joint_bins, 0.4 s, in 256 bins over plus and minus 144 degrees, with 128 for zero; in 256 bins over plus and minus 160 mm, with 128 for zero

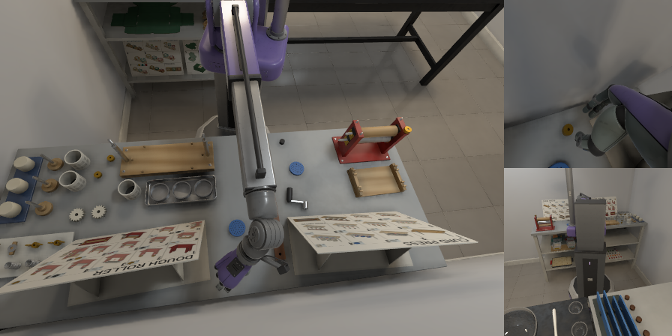R joints -17 86 297 -32 -66 63, 891 175 944, 1 0 -100, 79 -61 0, 36, tips 15 22 122, 24 73 123, 6 73 123, -9 32 79, -18 32 70. Torso joints 696. Base. Camera 903 176 1705, -44 -1 -90, -16 98 7

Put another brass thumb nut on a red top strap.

128 127 131 128 129 129 99 128 128 128 128 128 128 128 128 128 128 128 128 128 128 128 128 128 128 128
